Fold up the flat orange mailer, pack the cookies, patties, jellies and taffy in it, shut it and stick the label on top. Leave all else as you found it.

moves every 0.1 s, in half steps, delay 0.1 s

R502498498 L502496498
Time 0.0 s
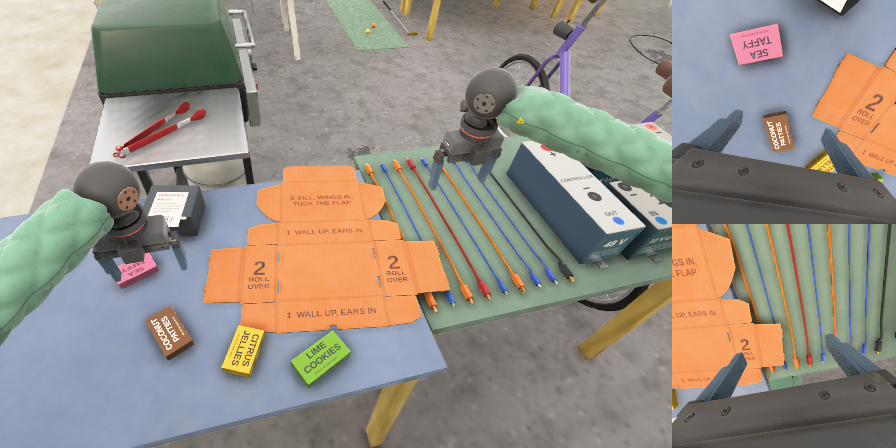C549 R574647407500600500597500524110e676608333 L417665356500600500597500524110e371627239

R502492498 L502492498
R502480498e489488508 L502478498e506486513
R502462498e489470508 L502462498e506468513
R503446496e489458508 L502446498e506456515
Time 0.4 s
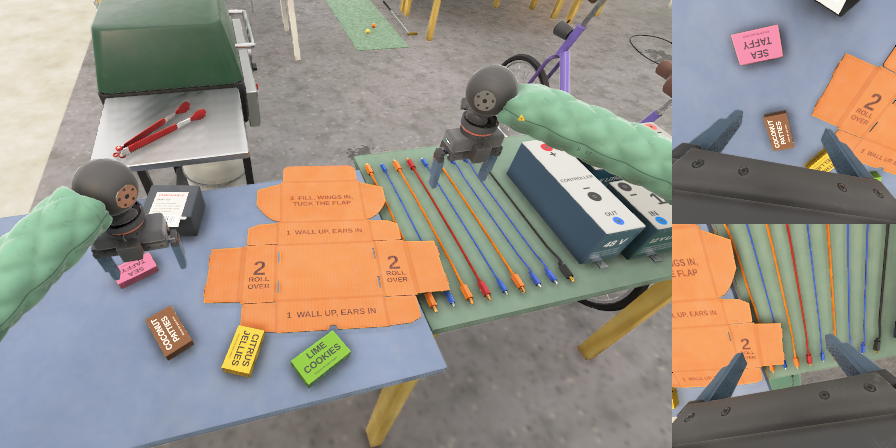C549 R574645407500600500597500524110e676607333 L417663356500600500597500524110e371626239

R503442496e487458508 L503442496e506456515
R502444498e485456508 L502442498e506454515
R502452500e487460508 L502450498e506458515
R502452500e487460508 L502452500e506458515
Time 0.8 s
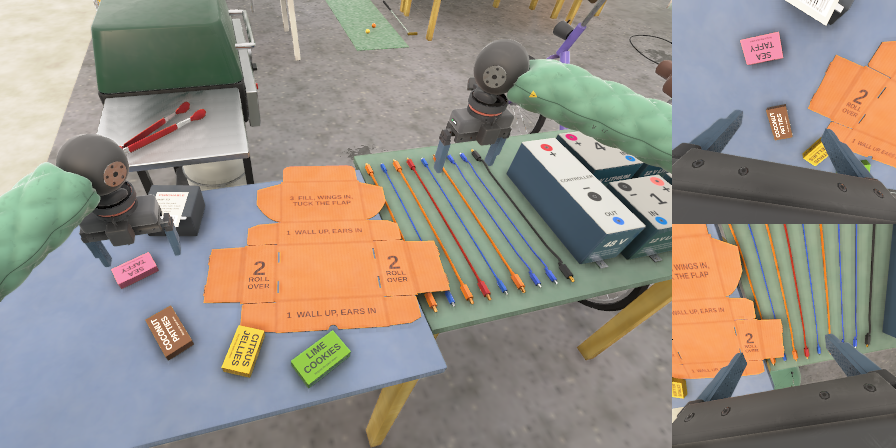C549 R574634407500600500597500524110e676597333 L417652356500600500597500524110e371615239

R502454498e487462508 L502452500e506460515
R503462496e489468508 L502462498e506466513
R502480498e491480509 L503478496e504476513
hold
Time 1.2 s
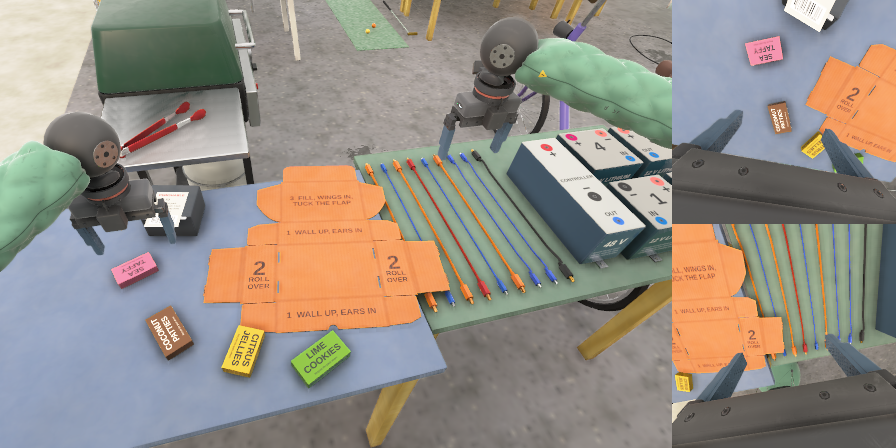C549 R574626407500600500597500524110e676588333 L417644356500600500597500524110e371607239

hold
hold
hold
R503494496
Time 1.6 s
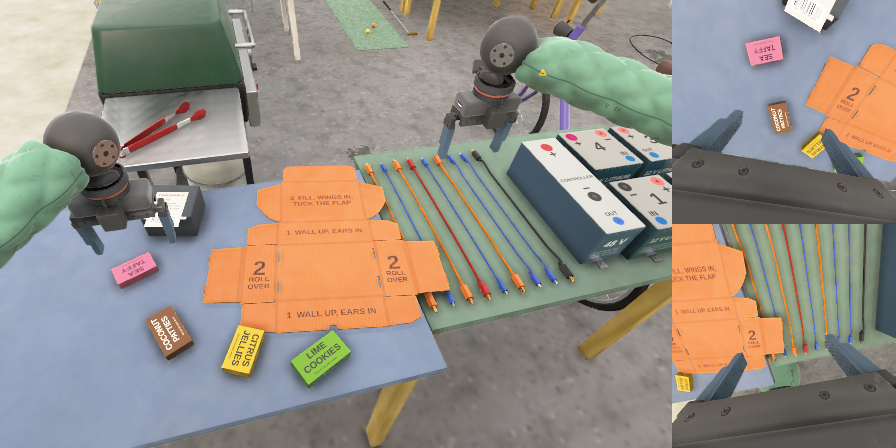C549 R574626407500600500597500524110e676586333 L417644356500600500597500524110e371605239

B501494507
B503482520
B505468537
B508456551
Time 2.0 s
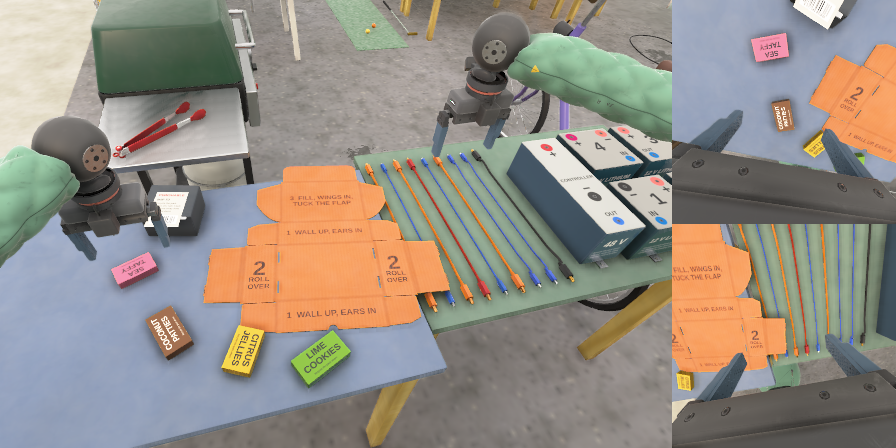C549 R569625409500600500596500528110e676586337 L414644352500600500596500528110e373605235

L506494501 B510447561
B511443566
B511442567
B510447562
